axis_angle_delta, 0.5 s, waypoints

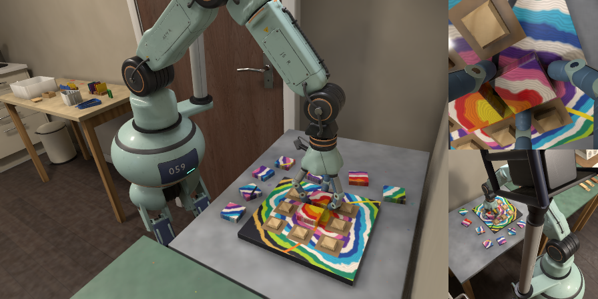R 488 176 35, 0 0 -100, 66 76 0, 58, tips 0 -38 147, 31 17 146, -32 19 147. Base. Camera 856 -335 525, -74 48 -48, 59 80 -11

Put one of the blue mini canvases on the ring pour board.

position: -4.6 -2.6 3.9; rotation: 0.00 -0.01 1.00 11.3; gripper: 6.8; thumb: 0.0 -0.4 0.0; index: 0.5 0.3 0.0; middle: -0.4 0.2 0.0
base: 0.0 0.0 0.0
